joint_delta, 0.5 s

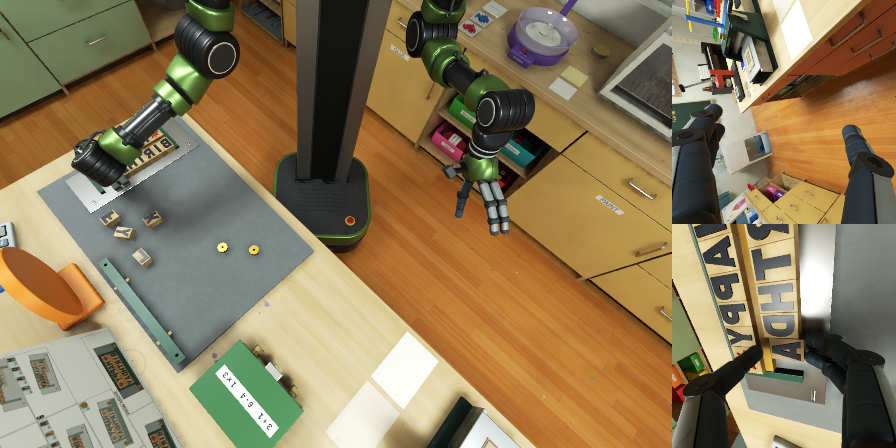R joints 45 12 62 -58 -82 -76, 289 -621 43, -21 -21 -96, 69 66 -29, 46, tips 0 -32 145, 12 31 147, -12 31 147. L joints 10 -12 124 0 -100 -1, 495 294 251, 77 14 -62, -61 -9 -78, 126, tips 0 75 145, 12 -74 147, -12 -74 147. Torso joints 766. Base. Camera 793 -92 869, -41 10 -91, 2 99 10

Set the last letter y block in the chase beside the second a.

R503499503500501496500t500500500i500500500m500500500 Li500500500m500500500 B500500500
